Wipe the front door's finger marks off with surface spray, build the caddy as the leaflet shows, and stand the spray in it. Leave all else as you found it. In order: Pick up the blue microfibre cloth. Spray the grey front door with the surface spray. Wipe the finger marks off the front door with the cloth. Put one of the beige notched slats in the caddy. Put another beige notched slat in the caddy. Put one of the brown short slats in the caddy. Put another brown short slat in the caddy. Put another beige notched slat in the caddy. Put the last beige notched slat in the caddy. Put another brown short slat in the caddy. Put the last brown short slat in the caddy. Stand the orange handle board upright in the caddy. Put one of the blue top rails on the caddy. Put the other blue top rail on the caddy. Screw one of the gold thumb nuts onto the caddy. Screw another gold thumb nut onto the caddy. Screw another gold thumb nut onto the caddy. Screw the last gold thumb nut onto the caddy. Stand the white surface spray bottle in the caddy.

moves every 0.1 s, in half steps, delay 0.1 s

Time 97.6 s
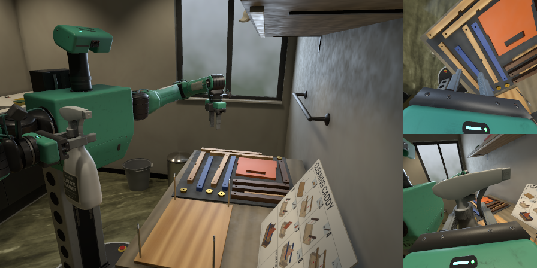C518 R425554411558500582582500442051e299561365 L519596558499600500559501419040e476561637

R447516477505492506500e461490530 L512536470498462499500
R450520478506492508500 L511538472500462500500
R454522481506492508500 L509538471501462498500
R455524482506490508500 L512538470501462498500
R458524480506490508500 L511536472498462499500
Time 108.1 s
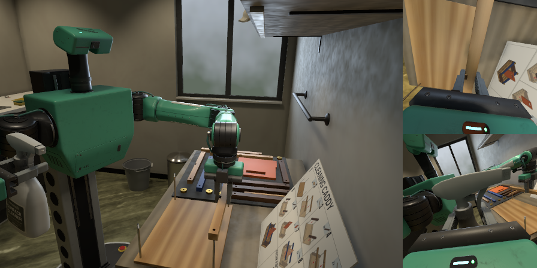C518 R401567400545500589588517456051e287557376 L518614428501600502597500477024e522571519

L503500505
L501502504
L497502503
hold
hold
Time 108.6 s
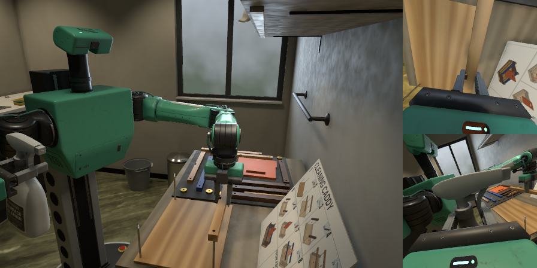C518 R401567400545500589588517456051e287557376 L518615428501600502597500477024e522572519

hold
L499504504497502501500
L499510504
L497508503
L493504502
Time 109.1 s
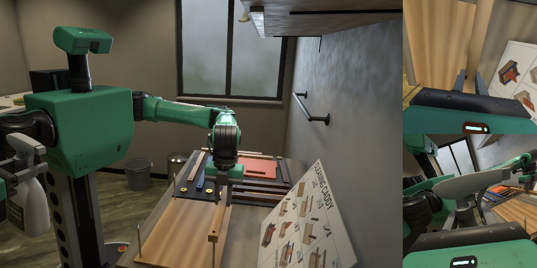C518 R401567400545500589588517456051e287557376 L518616428500600500597500477024e523573520

L496500501
L501500498
L504498501
L504498508
L499500508
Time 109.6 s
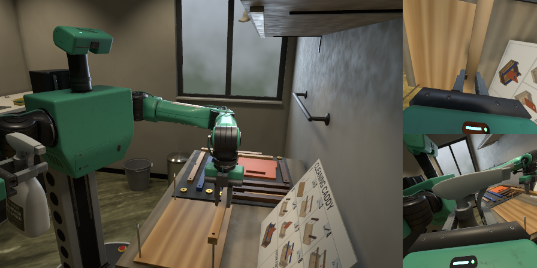C518 R401567400545500589588517456051e286557376 L519617428500600501597500476024e522573520

L494500506500500500500
L494500500
L497500497
L501500498
L505500504
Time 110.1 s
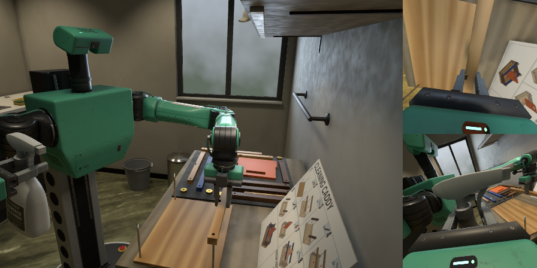C518 R401567400545500589588517456051e287557376 L518617428500600501597500476024e522573520

L503502505
L499506504
L497502503
hold
hold
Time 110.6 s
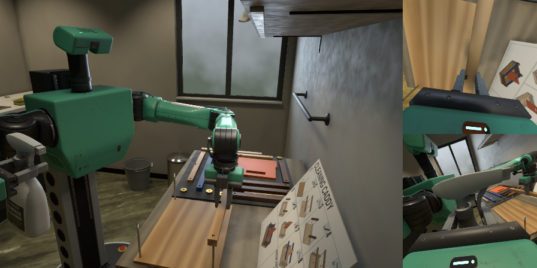C518 R401567400545500589588517456051e287557376 L518618428500600501597500476024e522574520

hold
L499524504
L499554502
L499568502
L499566502
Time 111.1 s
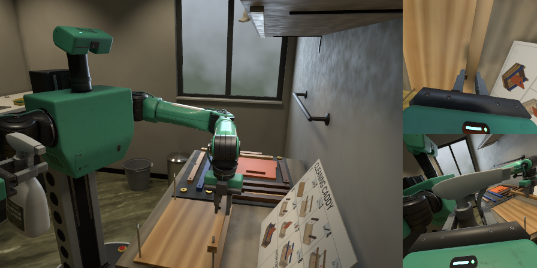C518 R401567400545500589588517456051e287557376 L518627428500600501597500476024e522578520

L499564504
L499560504
L499544502
L499524502
L499508502
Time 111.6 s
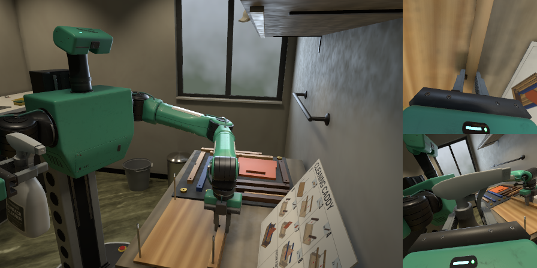C518 R401567400545500589588517456051e287557376 L518641428500600501597500476024e521585521

hold
hold
L501498503500500500510
hold
hold
